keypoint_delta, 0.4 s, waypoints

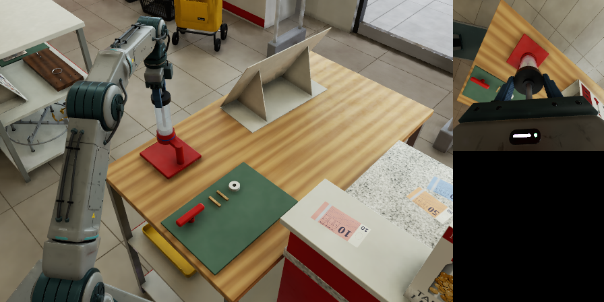R -201 785 1014, 1 100 0, 7 0 100, 58. Camera 1044, 0 71 71, 100 0 0

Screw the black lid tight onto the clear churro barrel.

R500501499445501546551500459
